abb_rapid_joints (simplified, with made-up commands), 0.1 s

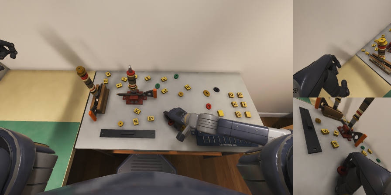R joints 74 65 -139 117 17 -32 45, 319 -127 755, -4 5 -100, 78 63 0, 25, tips 16 19 106, 17 74 107, 7 44 74, -10 40 66, -22 39 59. L joints 85 74 -46 83 84 -96 -19, 419 499 1079, -1 -9 -100, -98 18 0, 26, tips 16 -19 107, 16 -75 108, 6 -44 74, -10 -40 66, -21 -39 59. Torso joints 566. Base. Head 1 60. Camera 99 2 1410, 50 1 -87, 2 -100 0
T_ROB_R: MoveAbsJ [73.8,65.1,-138.7,116.7,16.7,-32.1,44.9], v10, fine, tool0;
T_ROB_R: g_MoveTo 24.5;
T_ROB_R: Set_thumb [16.1,19.4,106.1];
T_ROB_R: Set_index [16.6,74.1,107.1];
T_ROB_R: Set_middle [6.6,43.7,73.8];
T_ROB_R: Set_ring [-9.8,40.3,66.0];
T_ROB_R: Set_little [-21.6,39.0,59.1];
T_ROB_L: MoveAbsJ [85.3,73.9,-46.3,82.9,83.5,-96.2,-18.7], v10, fine, tool0;
T_ROB_L: g_MoveTo 25.8;
T_ROB_L: Set_thumb [16.4,-18.7,106.7];
T_ROB_L: Set_index [16.4,-75.4,108.0];
T_ROB_L: Set_middle [6.2,-43.6,74.2];
T_ROB_L: Set_ring [-9.9,-39.9,66.0];
T_ROB_L: Set_little [-21.1,-39.2,59.4];
Set_torso [565.6];
Set_base [0.0,0.0,0.0];
Set_head [0.9,60.0];

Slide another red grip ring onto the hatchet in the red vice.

T_ROB_R: MoveAbsJ [73.4,65.5,-138.7,116.5,17.2,-31.8,44.7], v20, fine, tool0;
T_ROB_R: g_MoveTo 24.4;
T_ROB_R: Set_thumb [17.1,19.4,106.1];
T_ROB_R: Set_index [16.6,74.2,107.2];
T_ROB_R: Set_middle [6.7,43.6,73.1];
T_ROB_R: Set_ring [-9.8,40.4,65.8];
T_ROB_R: Set_little [-21.3,38.3,59.1];
T_ROB_L: g_MoveTo 25.4;
T_ROB_L: Set_thumb [16.2,-19.1,107.5];
T_ROB_L: Set_index [16.8,-75.4,108.1];
T_ROB_L: Set_middle [6.2,-43.7,73.9];
T_ROB_L: Set_ring [-9.9,-39.8,66.0];
T_ROB_L: Set_little [-20.8,-39.3,59.4];
Set_base [0.0,0.1,0.0];
